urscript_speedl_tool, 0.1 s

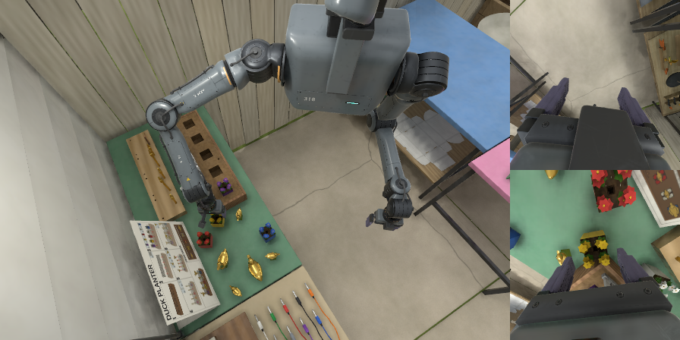R -254 1214 416, 0 100 1, -100 0 4, 78. L 463 1219 355, 0 100 0, -98 0 17, 94. Base. Camera 2117, -5 89 46, 100 6 0

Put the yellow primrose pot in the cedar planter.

speedl(in_tool([0.002, -0.002, 0.126, 0.00, 0.00, 0.00]), a=5) # right
rq_move(42) # right
speedl(in_tool([0.000, 0.000, 0.000, 0.00, 0.00, 0.00]), a=5) # left
rq_move(0) # left
set_base([0.000, 0.000, 0.00])
